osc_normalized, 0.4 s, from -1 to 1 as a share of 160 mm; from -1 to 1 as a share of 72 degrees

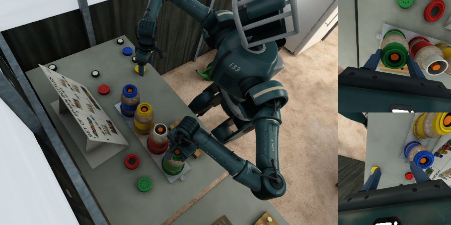R 435 -119 242, -1 0 -100, 63 78 -1, 76. L 396 276 166, 1 0 -100, 39 -92 0, 66. Base. Camera 616 550 996, -24 -47 -85, -95 28 12

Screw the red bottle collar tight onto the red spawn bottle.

[0.000, 0.000, 0.000, 0.000, 0.000, 0.000, -0.39, 0.010, 0.002, 0.061, -0.003, -0.008, -0.057, 0.09, 0.000, 0.000, 0.000]
